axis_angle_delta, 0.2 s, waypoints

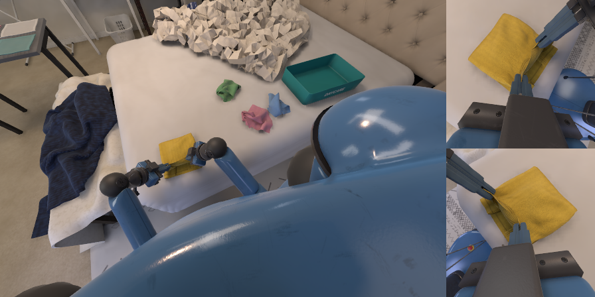R 420 -23 59, 44 44 -78, 82 -54 16, 2. L 421 88 61, 32 -58 -75, -93 -33 -15, 3. Base. Camera 88 -29 691, 42 -22 -88, -45 -89 0

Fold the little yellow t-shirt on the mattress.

right position: -1.2 0.1 -0.2; rotation: -0.06 -1.00 0.00 3.8; gripper: 0.0
left position: -0.9 0.3 -0.3; rotation: -0.21 -0.98 0.01 3.9; gripper: 0.1
base: 0.0 0.0 0.0
